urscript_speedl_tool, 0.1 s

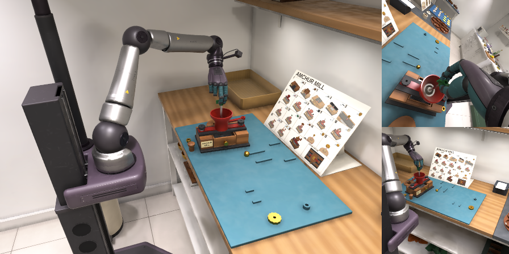R 99 528 1096, -1 100 -9, 8 -9 -99, 9, tips 15 33 124, 24 56 125, 6 59 126, -10 43 56, -22 42 51. Base. Camera 748, -3 51 86, 100 5 0

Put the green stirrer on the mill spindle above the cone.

speedl(in_tool([0.000, 0.000, 0.000, 0.00, 0.00, 0.00]), a=5)
rq_move(255)
set_thumb([0.000, 0.000, 0.000])
set_index([0.000, 0.000, 0.000])
set_middle([0.000, 0.000, 0.000])
set_ring([0.000, 0.000, 0.000])
set_little([0.000, 0.000, 0.000])
set_base([0.000, 0.000, 0.00])
